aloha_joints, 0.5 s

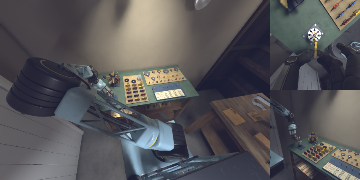R joints -70 48 -50 105 36 50 144, 606 322 167, 1 -16 -99, -77 -64 9, 3, tips 0 -13 176, 30 79 178, 0 13 178, -30 19 178. Torso joints 559. Camera 13 185 903, 60 -16 -79, -26 -96 0
[-1.217, 0.843, -0.873, 1.829, 0.629, 0.873, 2.510, 0.02, 0.000, -0.013, 0.176, 0.030, 0.079, 0.178, 0.000, 0.013, 0.178, -0.030, 0.019, 0.178, 0.559]

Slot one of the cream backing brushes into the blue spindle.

[-1.203, 0.854, -0.852, 1.838, 0.650, 0.845, 2.497, 0.00, 0.000, -0.003, 0.172, 0.030, 0.079, 0.178, 0.000, -0.002, 0.172, -0.030, 0.019, 0.178, 0.559]
